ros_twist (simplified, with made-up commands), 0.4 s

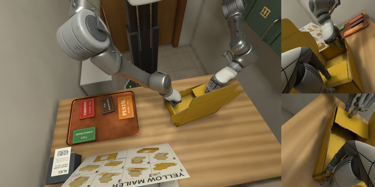R 494 -63 45, -6 -24 -97, 27 93 -25, 0, tips 17 39 134, 18 60 131, 7 49 65, -11 47 59. L 519 168 89, 8 -27 -96, -29 91 -29, 12, tips 15 -31 134, 16 -72 136, 7 -47 80, -11 -43 71. Base. Camera 807 -281 751, -52 11 -85, 32 94 -7

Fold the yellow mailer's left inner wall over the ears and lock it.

right_twist: {linear: {x: 0.000, y: 0.000, z: 0.000}, angular: {x: 0.00, y: 0.00, z: 0.00}}
right_gripper: {position: 0.000}
right_thumb: {thumb_x: 0.000, thumb_y: 0.000, thumb_z: 0.000}
right_index: {index_x: 0.000, index_y: 0.000, index_z: 0.000}
right_middle: {middle_x: 0.000, middle_y: 0.000, middle_z: 0.000}
right_ring: {ring_x: 0.000, ring_y: 0.000, ring_z: 0.000}
left_twist: {linear: {x: 0.002, y: -0.009, z: -0.034}, angular: {x: 0.36, y: 0.12, z: -0.12}}
left_gripper: {position: 0.013}
left_thumb: {thumb_x: 0.000, thumb_y: 0.000, thumb_z: 0.000}
left_index: {index_x: 0.000, index_y: 0.000, index_z: 0.000}
left_middle: {middle_x: 0.000, middle_y: 0.000, middle_z: 0.000}
left_ring: {ring_x: 0.000, ring_y: 0.000, ring_z: 0.000}
cmd_vel: {linear: {x: 0.000, y: 0.000}, angular: {z: 0.000}}
